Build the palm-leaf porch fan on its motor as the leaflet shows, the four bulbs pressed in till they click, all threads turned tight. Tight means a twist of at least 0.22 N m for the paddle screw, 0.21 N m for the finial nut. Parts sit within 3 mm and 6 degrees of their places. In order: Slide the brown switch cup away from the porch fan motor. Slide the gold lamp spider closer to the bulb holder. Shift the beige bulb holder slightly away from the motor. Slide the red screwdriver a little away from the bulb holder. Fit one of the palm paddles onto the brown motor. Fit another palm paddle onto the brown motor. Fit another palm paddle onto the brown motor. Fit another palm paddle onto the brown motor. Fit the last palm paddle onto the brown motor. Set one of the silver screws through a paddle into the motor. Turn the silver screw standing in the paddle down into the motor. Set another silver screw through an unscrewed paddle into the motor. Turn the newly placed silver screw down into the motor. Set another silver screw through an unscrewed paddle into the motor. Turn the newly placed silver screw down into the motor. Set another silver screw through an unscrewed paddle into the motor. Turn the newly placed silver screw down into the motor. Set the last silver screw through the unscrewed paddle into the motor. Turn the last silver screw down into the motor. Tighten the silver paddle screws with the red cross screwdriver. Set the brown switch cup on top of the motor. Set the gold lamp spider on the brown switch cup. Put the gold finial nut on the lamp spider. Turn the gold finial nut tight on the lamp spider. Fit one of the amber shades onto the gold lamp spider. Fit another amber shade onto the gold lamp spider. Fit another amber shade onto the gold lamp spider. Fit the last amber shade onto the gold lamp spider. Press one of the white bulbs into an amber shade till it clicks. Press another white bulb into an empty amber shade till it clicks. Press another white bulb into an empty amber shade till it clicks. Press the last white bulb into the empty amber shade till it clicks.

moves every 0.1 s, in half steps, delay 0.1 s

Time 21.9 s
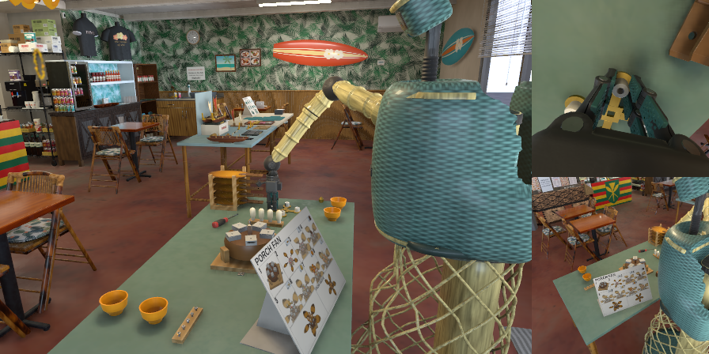C516 R507677732500600500523500597023e583526722

R501498499
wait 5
R500496497
hold
hold
hold
R505488494500502500500
R514480488500504500500
R529482478500516500500
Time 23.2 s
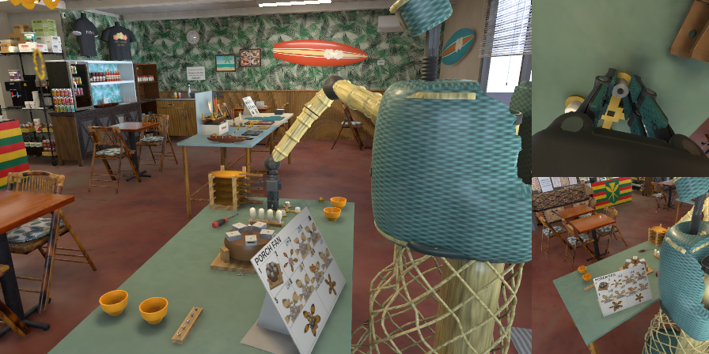C516 R508674731500600500524500597023e584524722

R547492467499530499500
R554496460499538499500
R555496458500540497500e498462487
R555496458498542496500
R554498460497540497500
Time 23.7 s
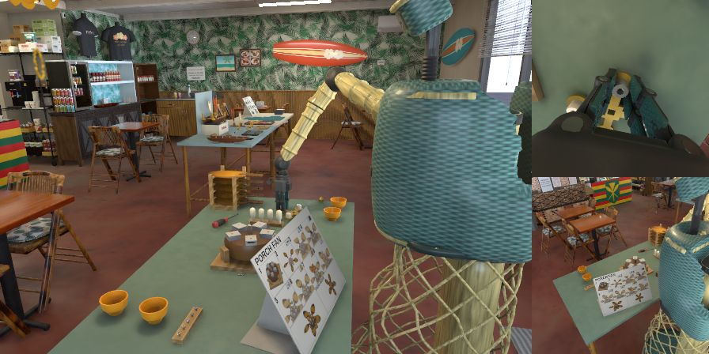C516 R523674721500600499556501583023e585513719

R546500466499530499500
R535504475499518499500
R519510485500508497500
R508512494
R501508499
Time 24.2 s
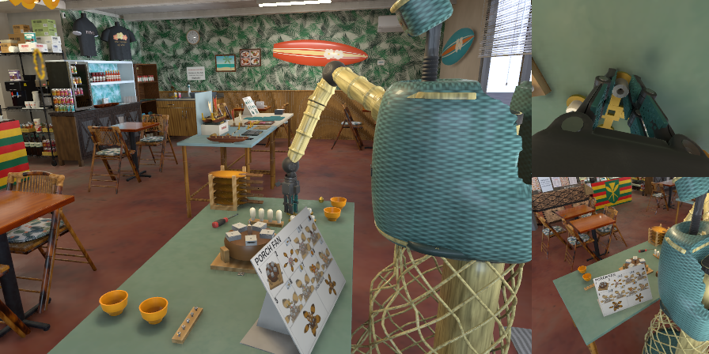C516 R530676716501600499568500573023e581509716

hold
hold
hold
R499498499500500500519
hold
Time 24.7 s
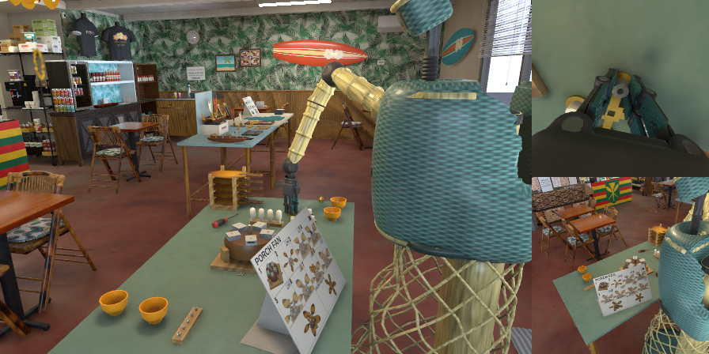C516 R530676716501600499568500573024e581510716

R501500499
hold
hold
hold
R500478500e521488504
R499456499500498500500
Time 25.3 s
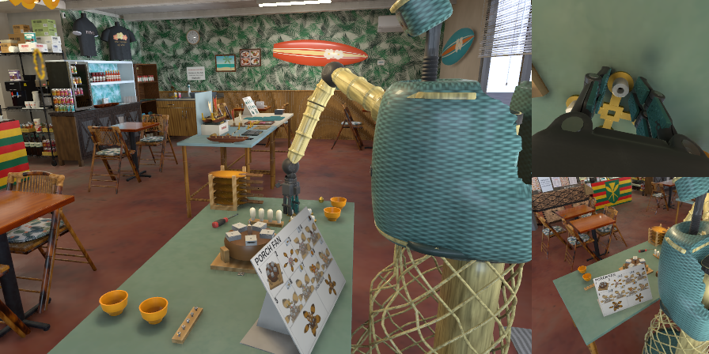C516 R530676716501600498568500573042e582509716

R490442490501490501500
R479436478501482501500
R456436459500476500500e505464486
R437440441500472500524e485472481
R427452432500472500500e462476473
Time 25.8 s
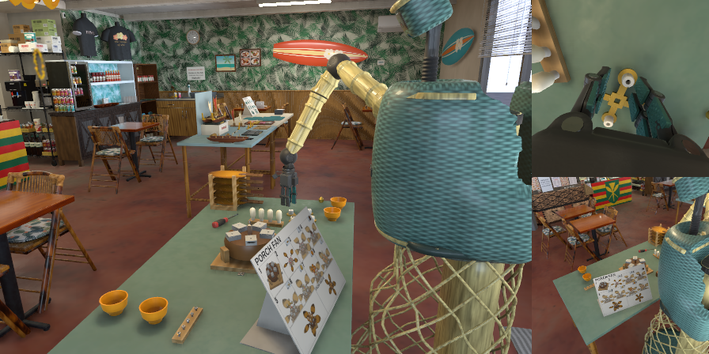C516 R523660709500600499557501582042e584499712

R421462426500476500500e452482469
R421470423500478500500e445492468
R425478428501480501500e445498468
R437494441501480501500
R453510456500480500500
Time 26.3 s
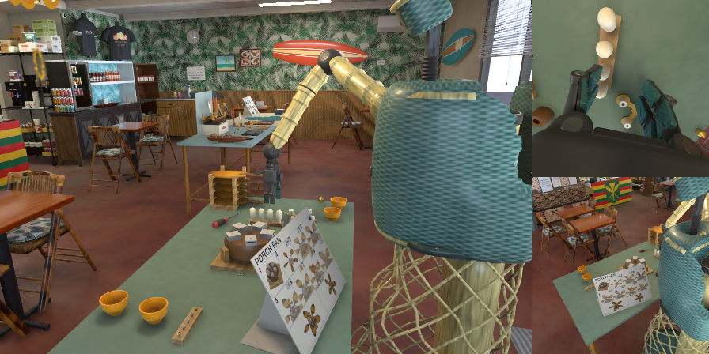C516 R503651690500600500538500593066e569496703

R475520477499488501500
R493522493
R501514499
hold
hold
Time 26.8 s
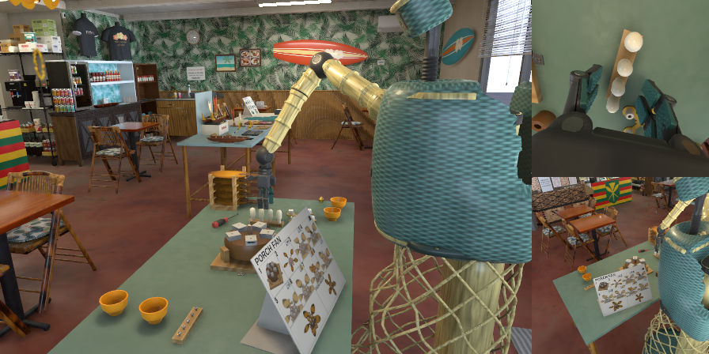C516 R498656686500600500531500595066e565499702

hold
R500510503
R499524504
R497538503e482526502
R499546501e477530501
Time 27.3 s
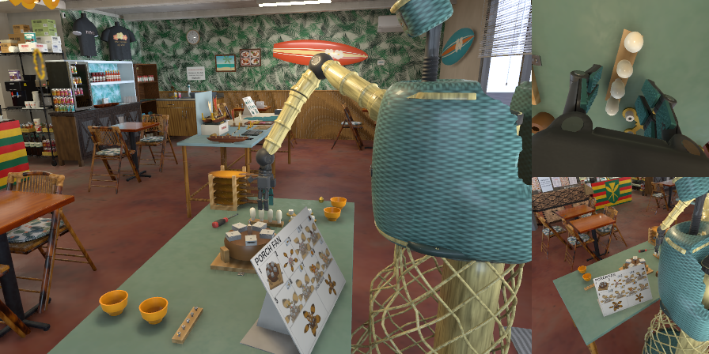C516 R498659686500600500531500595066e562503702

R500550500e472534498
R500550497e472534495
R500548497e472536495
R501546499
R501538499
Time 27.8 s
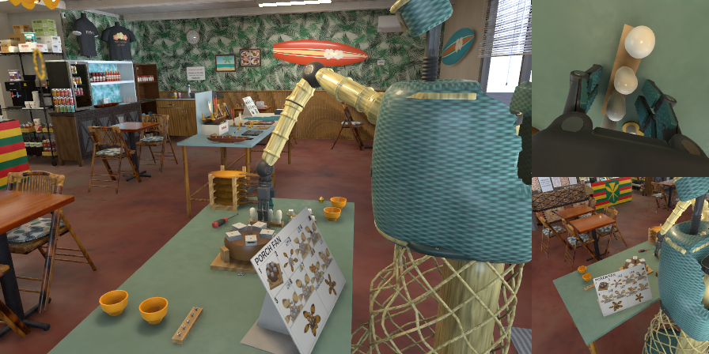C516 R498673686500600500531500595066e555512701

R501528499500500500500
R499512499
hold
hold
R501500499500500500460
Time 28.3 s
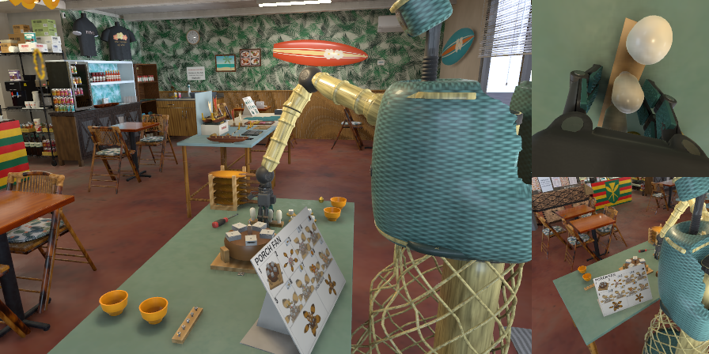C516 R498678686500600500531500595066e552515700

R500500500500500500460
R500500500500500500460
R500498500500500500460
hold
hold
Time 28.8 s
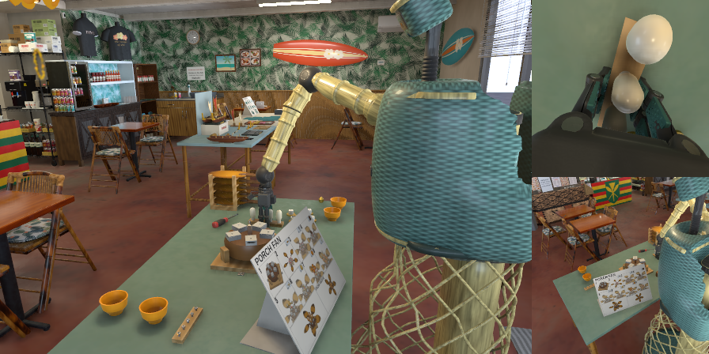C516 R498678687500600500531500595039e553515701

R499494501500490500500
R497492506500478500500
R497494509500470500500
R499496510500466500500e522512520
R499498510501464501500e522514520
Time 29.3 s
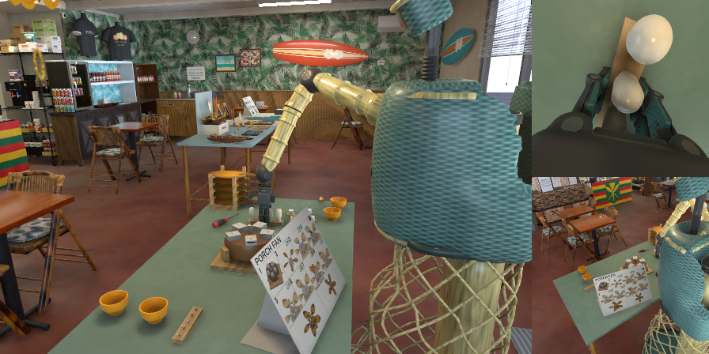C516 R497678688500600500514500599039e556517704

R497498509501466501500
R499502507500474500500
R497504506500484500500
R497502503500492500500
hold
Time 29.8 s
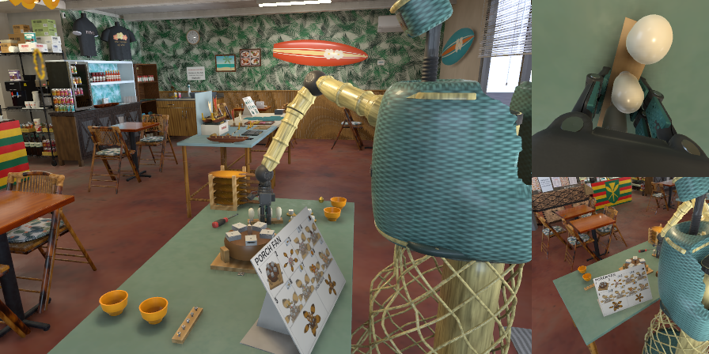C516 R497678690500600500489500599039e559519707

hold
R501500499500500500519
hold
hold
hold
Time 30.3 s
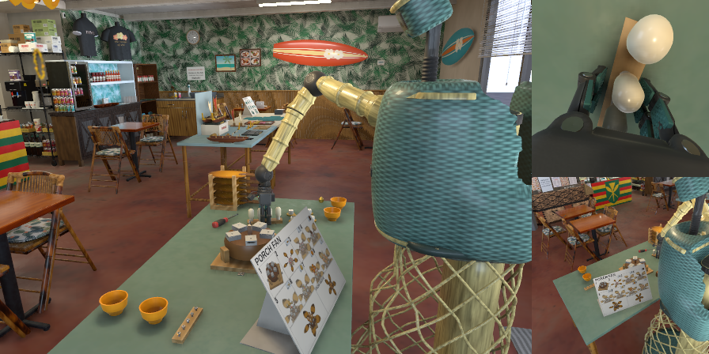C516 R497678690500600500489500599058e559520707

hold
hold
R501476499
R500452500
R499436499e530460506
R500436497e534462507
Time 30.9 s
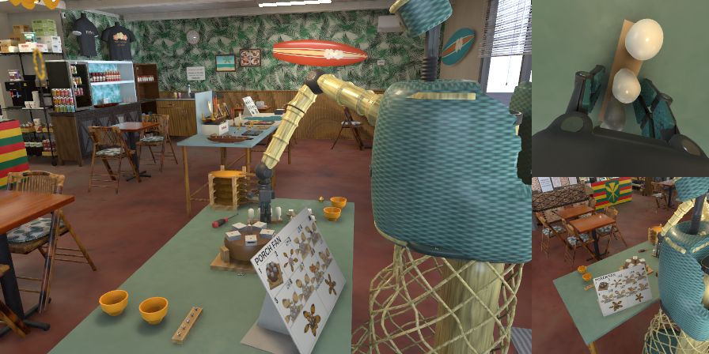C516 R497672691500600500489500599058e563514708

R499436499e534460504
R499438499500504500500e531462502
R487440496500528503500e518458492
R473446497500554506504e499456477
R453458495503576508500e467454456
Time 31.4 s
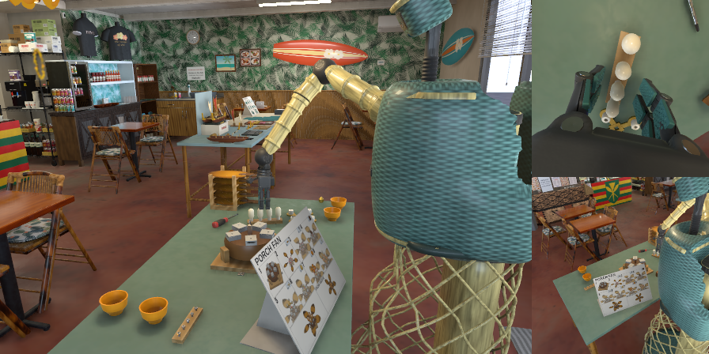C516 R495655690498600500504500600058e569502706

R436474492505590510500
R415486489505594510500
R399496488506594508500e393484398
R388504488510594507500e384504389
R381514487512594505500
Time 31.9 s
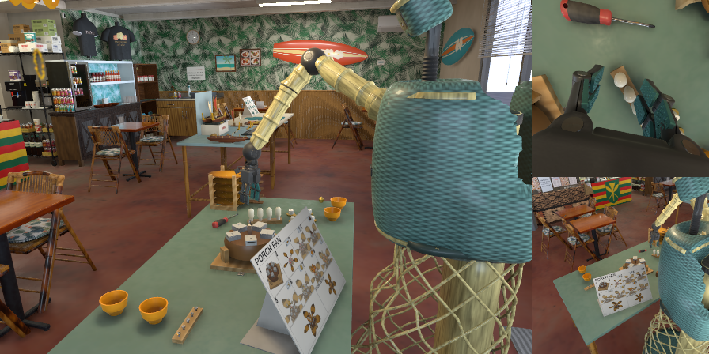C516 R473650688493599509577500563062e544496682

R386520487512592505500
R399526488513594504500e397556390
R418532492514596502500e410568403
R438538494514590500500
R459544494510572498500
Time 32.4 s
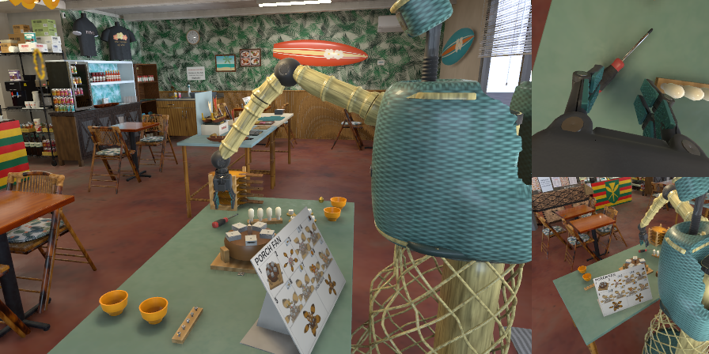C516 R446657685506597522598499479062e518512655

R476546497507554498500
R493536502504528501500
R502524504501508501500
R503512503
hold
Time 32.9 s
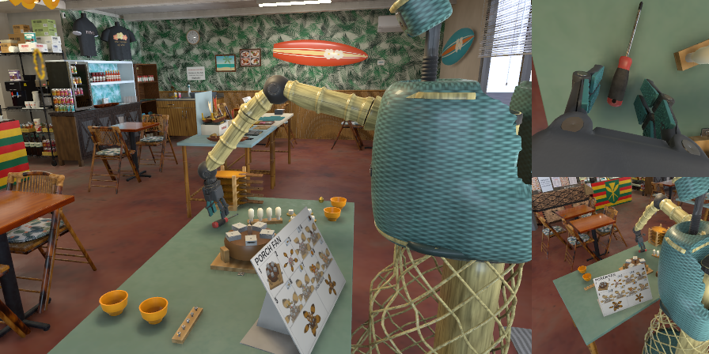C516 R442666685514596523585500448062e513523650

hold
hold
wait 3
R501500501
hold
hold
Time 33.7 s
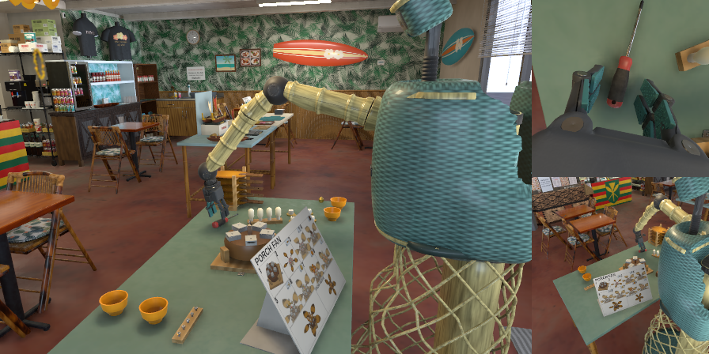C516 R442666685514596523585500448062e513523650

hold
R501508501
R504518504
R507530507e499522510
R507536510e498528511
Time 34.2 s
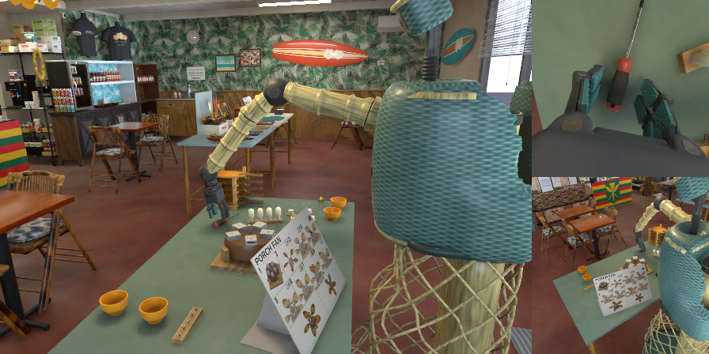C516 R442670686514596523585500448062e512526651

R506534508e497526506
R506524505e497518503
R501512501e499510501
R500502500e500502500
hold
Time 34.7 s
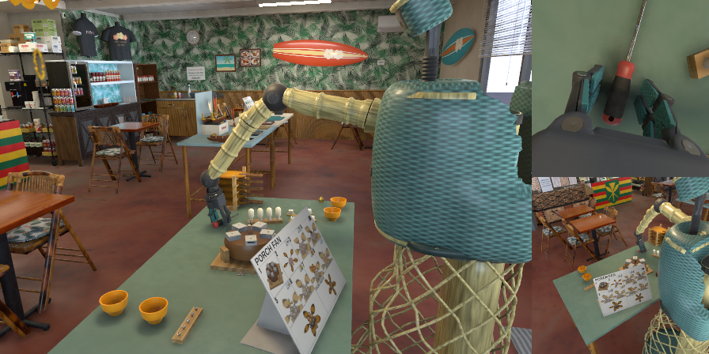C516 R443676687514596523585500448062e512531652

R500498500500498500460
R500500500500498500460
R501500499500500500460
R501498499500500500460
R500498500501500501490
